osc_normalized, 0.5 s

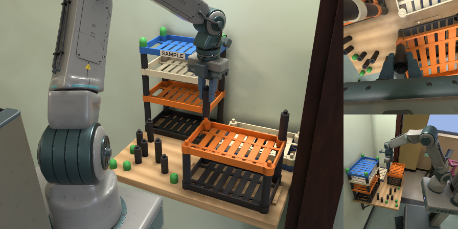R 520 -118 996, 0 1 -100, -27 -96 -1, 22. Base. Camera -438 -397 1473, 81 33 -47, 37 -93 -3

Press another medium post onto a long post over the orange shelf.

[-0.001, 0.004, -0.089, -0.015, 0.004, 0.001, 1.00, 0.000, 0.000, 0.000]
